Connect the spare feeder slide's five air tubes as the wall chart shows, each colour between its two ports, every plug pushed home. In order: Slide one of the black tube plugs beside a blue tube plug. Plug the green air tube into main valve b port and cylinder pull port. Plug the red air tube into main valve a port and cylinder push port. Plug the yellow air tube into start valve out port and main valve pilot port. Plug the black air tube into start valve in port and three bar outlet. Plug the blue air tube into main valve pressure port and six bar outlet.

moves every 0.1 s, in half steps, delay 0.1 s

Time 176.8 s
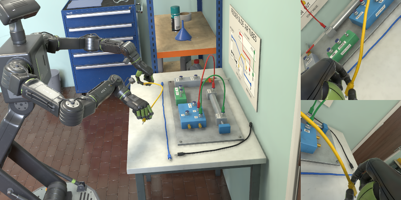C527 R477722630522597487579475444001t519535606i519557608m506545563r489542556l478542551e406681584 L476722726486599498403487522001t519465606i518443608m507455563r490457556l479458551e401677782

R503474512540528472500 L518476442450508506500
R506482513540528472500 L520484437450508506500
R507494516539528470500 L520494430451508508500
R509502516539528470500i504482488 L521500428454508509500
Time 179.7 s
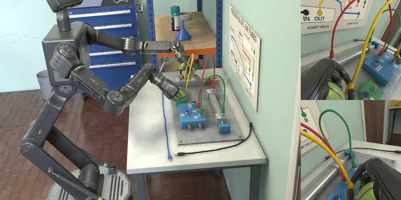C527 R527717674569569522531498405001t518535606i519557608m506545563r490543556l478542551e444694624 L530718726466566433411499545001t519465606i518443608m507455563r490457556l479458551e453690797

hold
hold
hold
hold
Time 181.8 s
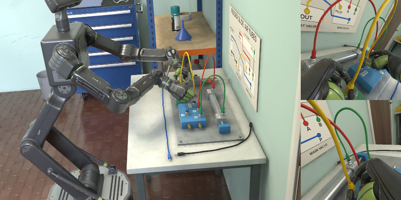C527 R539721681579558520532489406001t518535606i519557608m506545563r490543556l478542551e448697634 L523719714466555424411507544001t518465606i519443608m507455563r490457556l479458551e449699794

R497508499 L498510501
R497512499e501500502 L498512501
R497512499e501500502 L497512499
R497510499e500502504 L497510499
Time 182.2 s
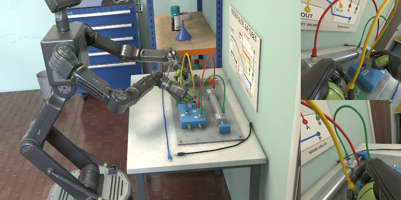C527 R539723681578559520532489406001t518535606i519557608m506545563r490543556l478542551e447698634 L524721714466555424411507544001t518465606i519443608m507455563r490457556l479458551e449699793

R497512499e500504504 L496510502
hold
hold
R498504501
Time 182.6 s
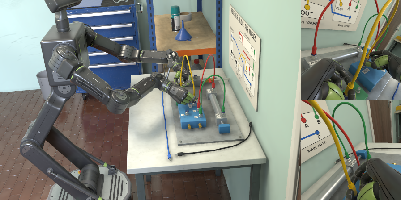C527 R539724681579558520532489406001t518535606i519557608m506545563r490543556l478542551e447698634 L523723714466555423411507544001t518465606i519443608m507455563r490457556l479458551e449700792

hold
hold
hold
hold
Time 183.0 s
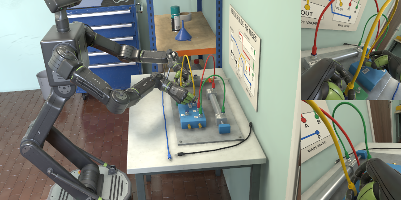C527 R539724681579558520532489406001t518535606i519557608m506545563r490543556l478542551e447698634 L524723714466555423411507544001t518465606i519443608m507455563r490457556l479458551e449700792

R496514502t501519490i505478482 L498514501t501481489i505521483
R496524500t501520489i505478481 L499524503t501480489i505522482
R496530500 L497530503
R496538500 L495536504
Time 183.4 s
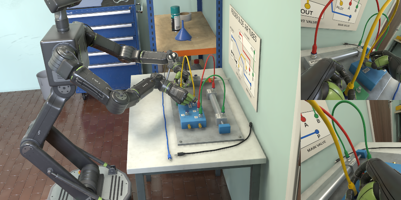C527 R539726681579558520532489406001t518535606i519557607m506545563r490543556l478542551e447699635 L524724713467554423411508544001t518465606i519443608m507455563r490457556l479458551e449701791

R496544502 L495544504
R495544502t501522486i504479486 L498544505
R494544501 L496544506t501478487i504521486
hold
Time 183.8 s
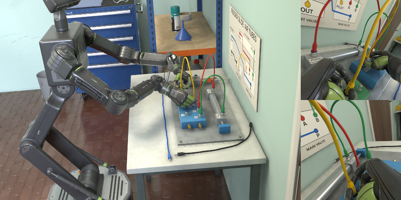C527 R539728680580557520532489406000t521536605i519557607m506545563r490543556l478542551e446700636 L524727713467554423411509544001t520465605i519443607m507455563r490457556l479458551e449701789

R496532500
L498530505
R496530500 L498528505
R497520499 L499518503
R498508501 L499508503
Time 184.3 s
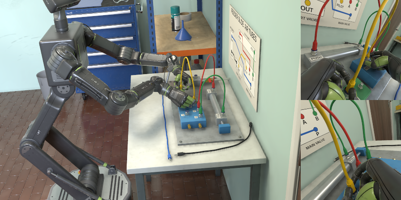C527 R539729681580557520532488406000t523537604i519558608m506545563r490543556l478542551e446700636 L523728714467554423411509544000t521464605i519442608m507455563r490457556l479458551e448702789

R498498501e503492497 L498498501
R500488500 L498490501
R498488501 L498488501i505522483
R497490499
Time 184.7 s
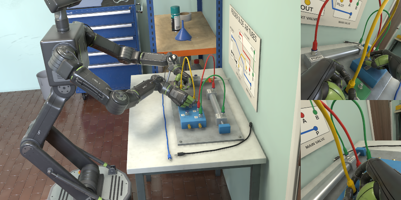C527 R539729681578559520532489406000t521537605i518558609m506545563r490543556l478542551e447699635 L523727714466555424411507544000t520464605i519442609m507455563r490457556l479458551e448701790

Rt500520487i505478483
hold
Rt500516491i504482488 Lt501484490i504518488
R497496499t500506497i501493496 L498494501t500494497i501507496
R498498501t500499500i500501500 L498498501t500501500i500499500
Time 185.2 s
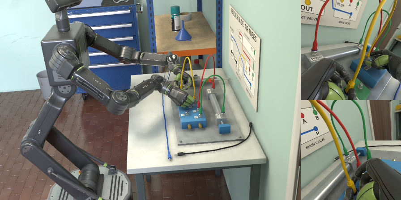C527 R539728681578559520532489406000t521537605i518558609m506545563r490543556l478542551e446699635 L523727714466555424411507544000t519464605i518442609m507455563r490457556l479458551e448702791

R498500501t500497501i500503500 Lt500503500i500497500
Rt500495501i499505499 Lt500505500i499495499
Rt498492501i499508498m500499505r500498504l500498504 Lt499508500i499492498m500501505r500502504l500501504
Rt498492501i500505499m500498507r500499503l500499503 Lt499506501i500494499m500501506r500501504l500501503
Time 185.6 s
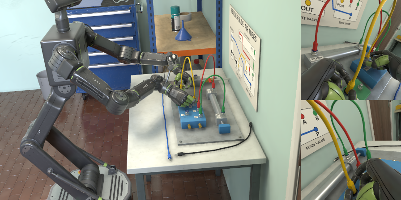C527 R539728681579558520532489406005t520533606i518561609m506545563r490543556l478542551e446699635 L524727714466555423411507544005t519467606i518439609m507455563r490457556l479458551e448701790

Rt498498500m500499508r500498506l501498506 Lt499502501i500498500m500500506r500502507l500502505
Ri500499500m500500506r500500504l501500503 Li500501500m500500506r500501504l500500503
Rm500501504r500500504l500500503 Lm500501505r499500503l500500503
Rt499501500r500500502l500500502 Lt500499500r500500502l500500502
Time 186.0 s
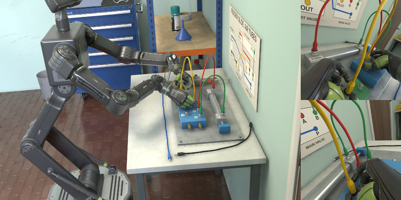C527 R539728681579558520532489406012t518528606i518566608m506543572r490541562l478540556e446699635 L524727714466555424411507544012t518473607i518434608m507456570r490459563l478460556e448701790

Rm500500501r500500502 Lm500500502r500500502
Rm500500501l501500501 Lr500500502l500500501
Rr500500501l501500501 Lr500500502l501500501
Rr500499501 L496498502
hold
Rr500499501 Ll500501501
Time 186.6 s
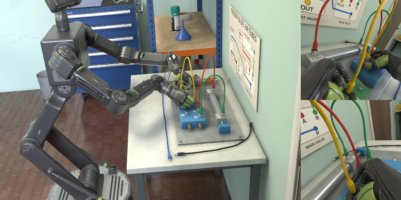C527 R539729681579559520532489406011t517529606i517566608m506543574r490541565l479539559e446699635 L524727714466555424411507544011t518472607i517434608m507456574r490459566l479460559e448701791

hold
hold
R487494495 L505494515
R474490492 L512486532
R468486488 L516472541
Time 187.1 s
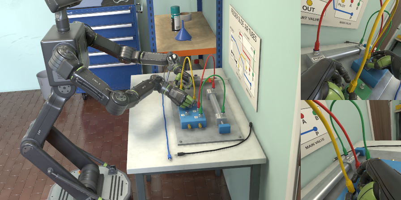C527 R537728680578559520532489406011t517529606i517566608m506543574r490540566l479539559e446699634 L525727716466555424411507544011t518472607i517434608m507456574r490459566l478461560e448701791

R467480490 L513458545502500499500
R467468488 L491444559512504493500e499470557
R466458491499498503500e500484474 L462440573521508489500
R463454501493494514500e506474478 L438440584529510485500
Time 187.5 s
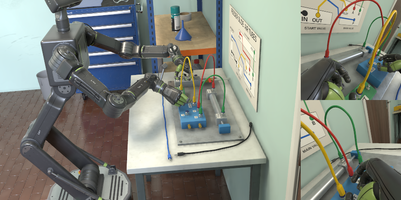C527 R530723678578559520532490406011t517529606i517566608m506543574r490540566l479539559e443699629 L525718727467561428412507546011t518472607i517434608m507456574r490459566l478461560e449696798

R462460512490488526500e512470488 L422444582535512485500
R463468516488484533500 L411446576538512483500
R465472515487484534500 L404448566540514481500
R467474514488484532500 L398446556541514480500
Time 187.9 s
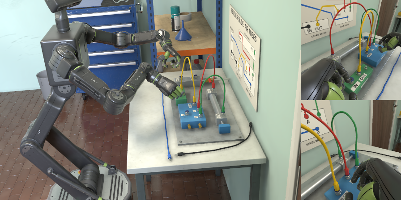C527 R522716680563574522543490410011t517529606i517566608m506543574r490540566l479539559e445694625 L508707746472581449416505554011t518472607i517434608m507456574r490459566l478461560e440688820

R470478515489486531500 L396448546540514482500
R475480513490488526500 L403454538537514484500
R479482511492490521500 L417460534531512486500
R484488507495492518500 L437468525526510489500
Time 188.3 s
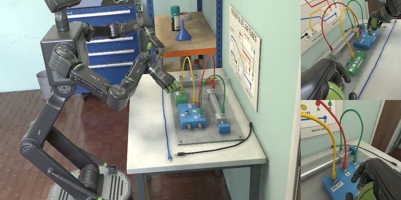C527 R515712683544587520553492416011t517529606i517566608m506543574r490540566l479539559e449689627 L488697757481595476422500563011t518472607i517434608m507456574r490459566l478461560e429677835

R487490506495494513500 L453476518518508492500
R492494501497496508500 L474486509510504498500
hold
R499496498
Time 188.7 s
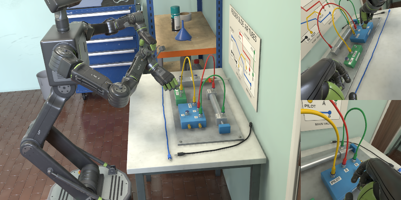C527 R513711684536591519557494418011t517529606i517566608m506543574r490540566l479539559e451687628 L480694762485598488424497565011t518472607i517434608m507456574r490459566l478461560e424672840

hold
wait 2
L498496496
hold
L498498496
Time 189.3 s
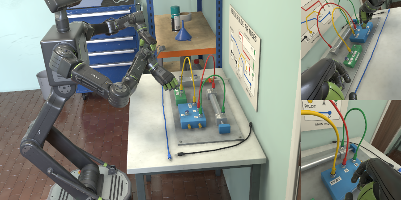C527 R513711684536591519557494418011t517529606i517566608m506543574r490540566l479539559e451687628 L480694761485598488425497566011t518472607i517434608m507456574r490459566l478461560e425672839

hold
hold
hold
B501499497
B503497489
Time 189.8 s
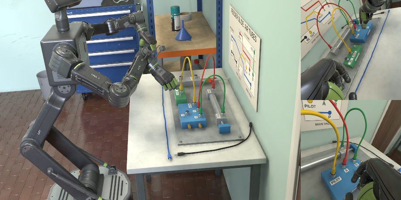C527 R513711684536591519557494418011t517529606i517566608m506543574r490540566l479539559e451687628 L480694761485598488425497566011t518472607i517434608m507456574r490459566l478461560e425672839

B506493477
R500500496 B509489464
B512485452
B514482443
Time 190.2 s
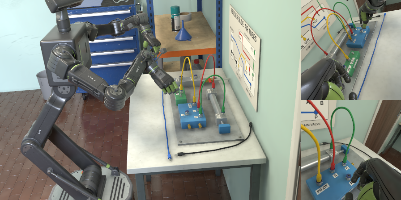C527 R513711670537591516550494414011t517529606i517566608m506543574r490540566l479539559e447687621 L486694749484598489430497572011t518472607i517434608m507456574r490459566l478461560e435672833

B515479435
B516478429
B517477426
B518476424
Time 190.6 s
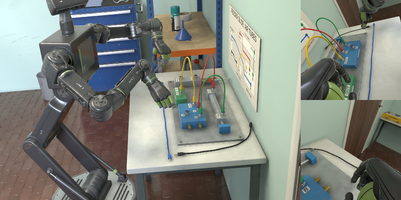C527 R507711634540591508532495405011t517529606i517566608m506543574r490540566l479539559e433687600 L497694717482598492446496584011t518472607i517434608m507456574r490459566l478461560e462672811

B518476423
B518477426
B517478431
L496496502499500498500 B515480437
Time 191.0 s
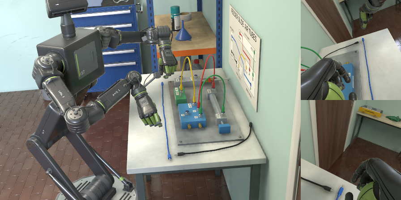C527 R492711596541591499510495401011t517529606i517566608m506543574r490540566l479539559e413687579 L501694679480598497466496594011t518472607i517434608m507456574r490459566l478461560e489672778

B513483446
B510487456
B508490467
B505494480
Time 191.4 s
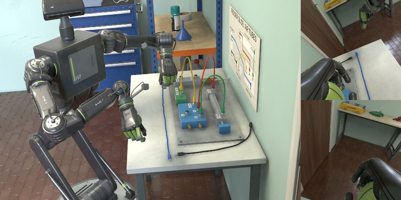C527 R477711572540591493494495400011t517529606i517566608m506543574r490540566l479539559e395687568 L499693653481598500481497598011t518472607i517434608m507456574r490459566l478461560e503672751

B502497492
hold
hold
hold
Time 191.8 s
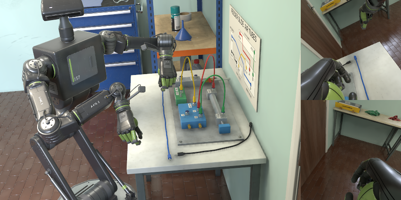C527 R474711569540591492492495400011t517529606i517566608m506543574r490540566l479539559e390687565 L498693649481598500484497599011t518472607i517434608m507456574r490459566l478461560e505672745

hold
hold
hold
hold
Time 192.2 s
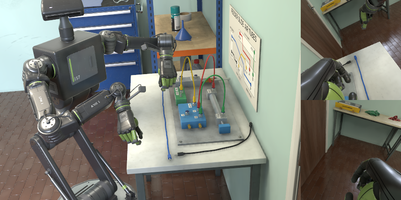C527 R474711569540591492492495400011t517529606i517566608m506543574r490540566l479539559e390687565 L498694649481598500484497599011t518472607i517434608m507456574r490459566l478461560e505672745

hold
R511508510502498504500
R529520522504496509500
R550532535505492515500
R564542546507490521500
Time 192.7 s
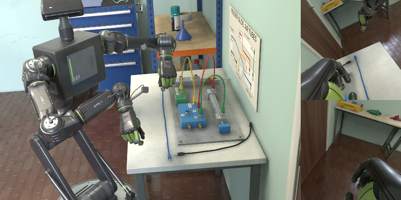C527 R477713571537593494493496400011t517529606i517566608m506543574r490540566l479539559e394687567 L498693649481598500484497599011t518472607i517434608m507456574r490459566l478461560e505672745

R572550554508490523500
R578554558509490525500e585492565
R578554558509488525500
R574550555508488523500
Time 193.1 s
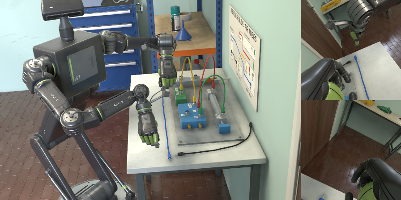C527 R493724582520598501501501400011t517529606i517566608m506543574r490540566l479539559e411687579 L498694649481598500484497599011t518472607i517434608m507456574r490459566l478461560e505672745

R564546551507490521500e575472581
R554538544505492517500e566458576
R542530532504492514500e554462573
R530520524504494509500e541472565
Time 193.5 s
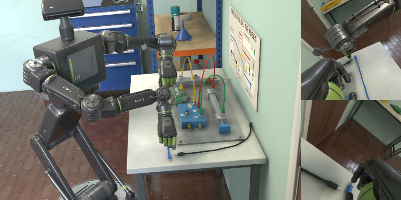C527 R507735593503600507508507401011t517529606i517566608m506543574r490540566l479539559e428681596 L498694649481598500484497599011t518472607i517434608m507456574r490459566l478461560e505672745

R516508511e524484540
R503500503
hold
hold
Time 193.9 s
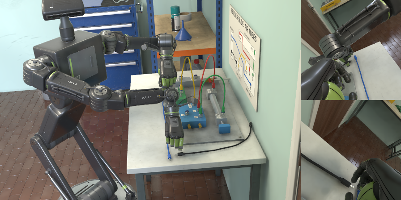C527 R512738596499600509510509401011t517529606i517566608m506543574r490540566l479539559e433678604 L498694649481598500484497599011t518472607i517434608m507456574r490459566l478461560e505672744

hold
hold
R496498500
hold
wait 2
